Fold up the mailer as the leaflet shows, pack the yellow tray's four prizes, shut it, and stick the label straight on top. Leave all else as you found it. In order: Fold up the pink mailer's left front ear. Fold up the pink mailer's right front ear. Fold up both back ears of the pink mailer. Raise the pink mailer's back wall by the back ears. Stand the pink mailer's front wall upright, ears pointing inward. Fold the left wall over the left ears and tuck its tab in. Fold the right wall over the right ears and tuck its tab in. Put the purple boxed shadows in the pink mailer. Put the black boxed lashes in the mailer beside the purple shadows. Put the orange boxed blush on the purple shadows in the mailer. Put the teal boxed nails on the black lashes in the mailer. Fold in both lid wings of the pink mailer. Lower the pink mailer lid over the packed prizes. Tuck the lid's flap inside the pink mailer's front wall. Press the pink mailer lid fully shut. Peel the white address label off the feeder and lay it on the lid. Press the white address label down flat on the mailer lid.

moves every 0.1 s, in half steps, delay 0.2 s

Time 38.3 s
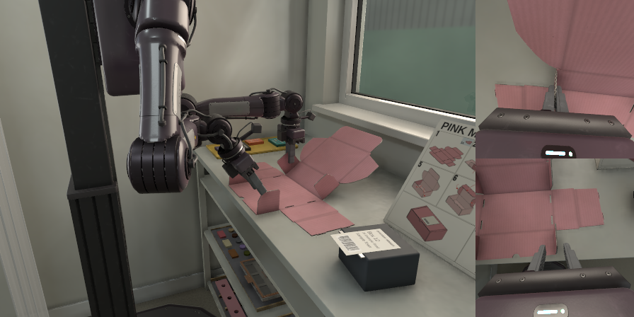C518 R515597475551585516536496407035e467545389 L546603548501600504539503408002e455550537

R508520504
R502510502
hold
hold
hold
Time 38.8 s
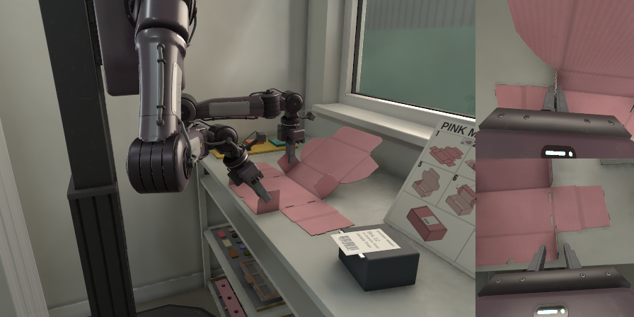C518 R518603476551585516536496407035e467544388 L546603548501600504539503408002e455550537

R498500500500500500465
hold
hold
hold
hold
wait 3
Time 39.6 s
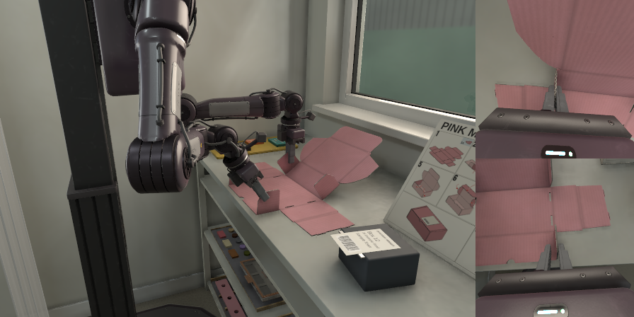C518 R518603476551585516536496407007e467544388 L546603548501600504539503408002e455550537

R498498500
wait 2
R510490504493500514504 L498498500500500498504
R520482509489500527500
R525480511488500533500
R527482513488500531500 L498500500
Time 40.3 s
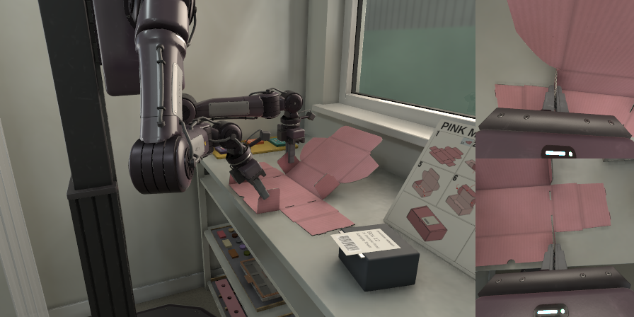C518 R519601476544589513537496407002e468545389 L546603548502600504539503408002e455550537

R527484513491500526500
R531486516495500518500
R533490516
R535492518504502500500
R537496522506500498504
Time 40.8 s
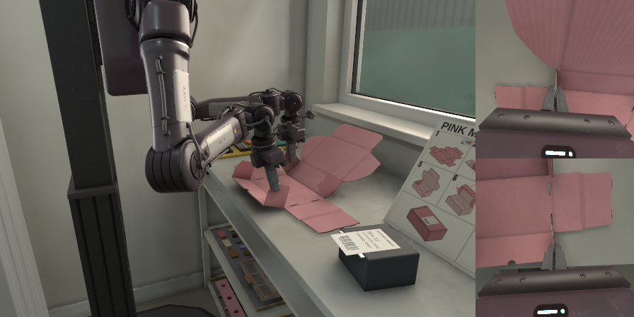C518 R526598479520598503540495408003e471551402 L546602550504600505540503408003e454550538

R537500522 L493502488498504502500
R535504522508502496504 L491504488500504498504
R535512520 L489504487502504494500
R531520518506502496500 L485502487505504486500
R529528515 L483502485507504480500
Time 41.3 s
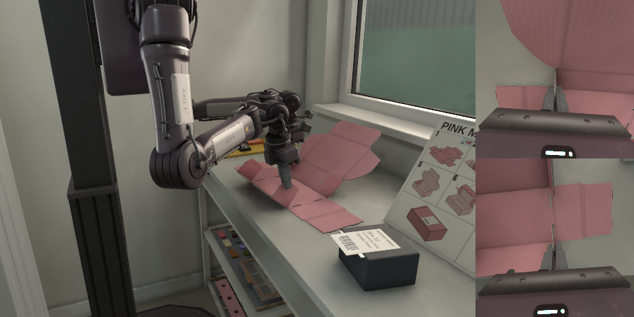C518 R535598482519598505540497409004e471553411 L546603549507600507541503409003e453551538

R523532515504502500500 L481502485509504474500
R519536511 L481502485509504470500
R508538504502506500500 L479504485512504469500
R496540496502510500500 L479506485514504467500
R492534496 L479508485516502463500
